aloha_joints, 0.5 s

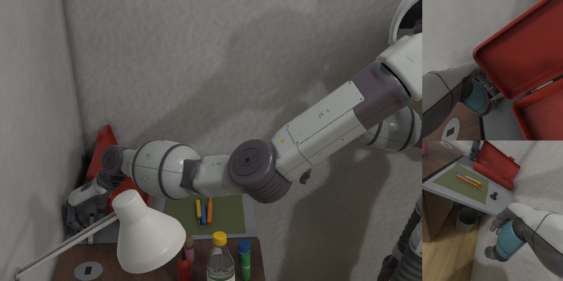R joints -13 11 -18 127 -5 -70 15, 397 -102 34, 0 0 -100, 99 11 0, 46, tips 21 25 153, 30 92 154, 6 91 154. L joints 54 25 -51 52 21 -53 53, 881 312 20, 0 0 -100, -92 -39 0, 8, tips 21 -42 153, 30 -72 154, 5 -69 154. Torso joints 569. Base. Camera 1 1491 1043, 34 -81 -47, -93 -37 -4
[0.950, 0.437, -0.895, 0.906, 0.359, -0.930, 0.927, 0.07, 0.021, -0.042, 0.153, 0.030, -0.072, 0.154, 0.005, -0.069, 0.154, -0.219, 0.192, -0.308, 2.221, -0.095, -1.220, 0.268, 0.39, 0.021, 0.025, 0.153, 0.030, 0.092, 0.154, 0.006, 0.091, 0.154, 0.569, 0.000, 0.000, 0.000]

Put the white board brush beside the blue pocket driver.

[0.926, 0.499, -0.878, 1.012, 0.372, -0.977, 0.927, 0.00, 0.022, -0.054, 0.150, 0.030, -0.065, 0.152, 0.006, -0.066, 0.153, -0.221, 0.192, -0.309, 2.222, -0.097, -1.220, 0.268, 0.39, 0.022, 0.025, 0.153, 0.030, 0.092, 0.154, 0.006, 0.091, 0.154, 0.568, 0.000, 0.000, 0.000]
